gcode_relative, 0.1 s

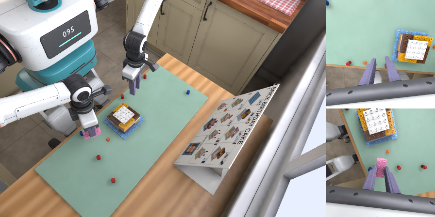R 362 -162 100, -1 -1 -100, 88 -47 0, 24. L 364 97 90, 0 -1 -100, 19 -98 1, 30. Base. Camera 723 -365 866, -22 50 -84, 82 56 12

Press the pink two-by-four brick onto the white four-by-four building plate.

T1 G91 G1 X5.5 Y21.1 Z3.8 A-0.2 B0.1 C3.8 S0.0
T2 G91 G1 X-7.0 Y20.6 Z-2.6 A0.1 B-0.1 C2.9 S29.5
